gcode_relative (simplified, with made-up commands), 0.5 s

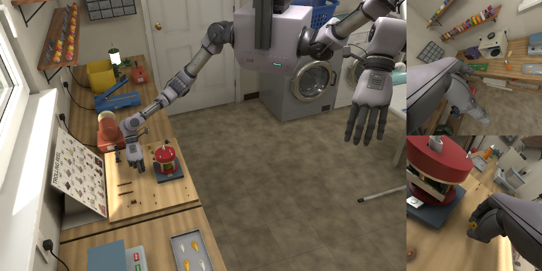R 458 -480 51, 0 0 -100, 71 71 0, 15, tips 15 31 125, 22 61 125, 5 62 125, -11 40 60, -27 38 55. L 592 425 635, 0 0 -100, -100 0 0, 96, tips 15 12 123, 26 -105 124, 5 -106 125, -16 -106 122, -40 -102 103. Base. Camera 1357 447 1127, -69 -42 -59, -48 88 -7

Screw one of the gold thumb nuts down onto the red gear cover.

T1 G91 G1 X-13.2 Y29.0 Z84.5 A-0.2 B0.0 C8.8 S0.4
T1 M100 (ring) -0.1 1.0 -2.5
T1 M100 (little) -0.2 1.7 -3.2
